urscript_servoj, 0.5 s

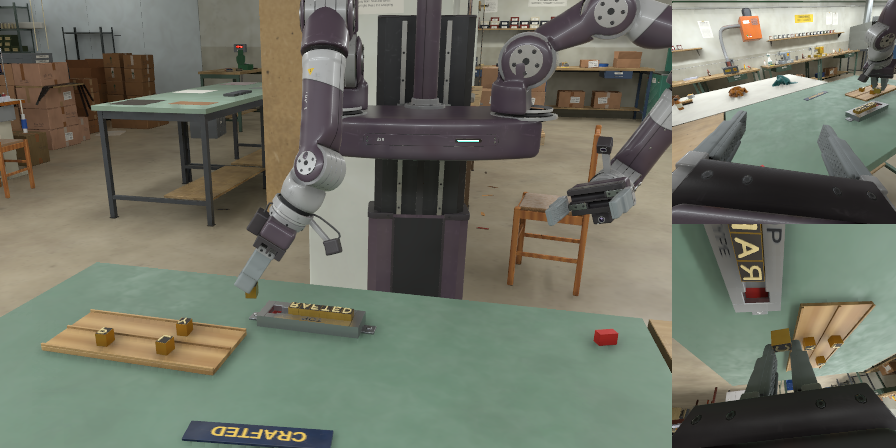R joints 0 11 96 47 -58 40 138, 396 -308 933, 5 -54 -84, 100 5 2, 21. L joints 72 57 39 112 -103 -79 134, 304 246 1033, 82 -56 -7, -55 -77 -31, 94. Torso joints 846. Base. Camera 1263 -89 1312, -95 -8 -31, -8 100 0
servoj([-0.0047, 0.1927, 1.6679, 0.8173, -1.0206, 0.6907, 2.4135]) # right
rq_move(198) # right
servoj([1.2549, 0.9997, 0.6746, 1.9587, -1.7902, -1.3763, 2.3424]) # left
rq_move(0) # left
set_torso([0.846])
set_base([0.000, 0.000, 0.0000])

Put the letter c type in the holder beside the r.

servoj([-0.1428, 0.3127, 1.5998, 0.7735, -0.7875, 0.8022, 2.5417]) # right
rq_move(255) # right
servoj([1.2554, 0.9997, 0.6744, 1.9586, -1.7912, -1.3759, 2.3429]) # left
set_base([0.000, 0.000, 0.0006])
